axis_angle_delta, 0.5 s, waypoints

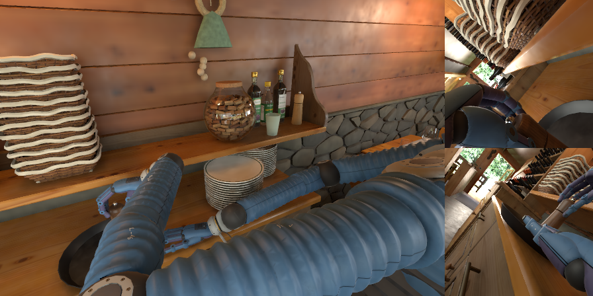R 440 636 919, 8 48 -88, 34 81 47, 31, tips 62 120 84, 27 161 111, 4 173 117, -19 163 112. L 551 795 1105, 8 44 -90, -24 -86 -44, 51, tips 15 -9 145, 23 -75 142, 6 -75 143, -11 -69 137. Camera -116 731 1558, 83 -40 -39, -45 -89 -4

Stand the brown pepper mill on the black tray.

right position: 0.0 0.0 -0.3; rotation: -0.64 0.75 -0.16 1.3; gripper: 3.1; thumb: 0.0 0.0 0.0; index: 0.0 0.0 -0.1; middle: 0.0 0.0 0.1; ring: -0.2 -0.8 0.9
left position: 0.0 0.0 -0.2; rotation: -0.63 0.64 -0.44 0.5; gripper: 6.5; thumb: 0.0 1.0 -0.1; index: 0.0 -0.8 0.0; middle: 0.0 -0.8 0.0; ring: 0.0 -1.0 0.0
